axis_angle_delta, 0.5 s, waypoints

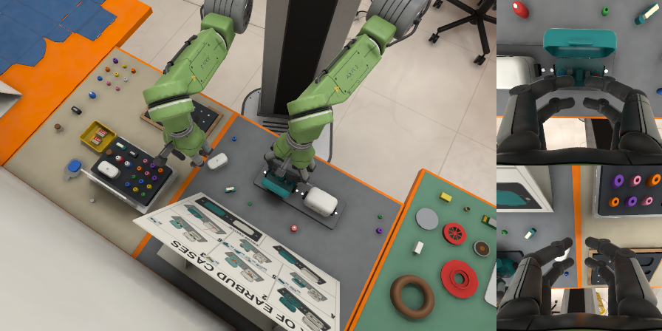R 444 -280 90, 0 0 -100, -42 -91 0, 17, tips 19 -17 146, 18 17 146, -18 16 146, -18 -17 147. L 444 -35 47, 13 -7 -99, -43 -90 0, 13, tips 19 14 131, 18 -15 131, -18 -14 130, -18 14 130. Base. Camera 741 -102 853, -35 -4 -94, -11 99 0

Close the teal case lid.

right position: 0.1 -0.1 -0.1; gripper: 1.8; thumb: 0.0 0.0 0.0; index: 0.0 0.0 0.0; middle: 0.0 0.0 0.0; ring: 0.0 0.0 0.0
left position: 1.9 -0.8 0.1; rotation: 0.44 0.90 0.00 11.9; gripper: 1.3; thumb: 0.0 0.0 0.0; index: 0.0 0.0 0.0; middle: 0.0 0.0 0.0; ring: 0.0 0.0 0.0
base: 0.0 0.0 0.0
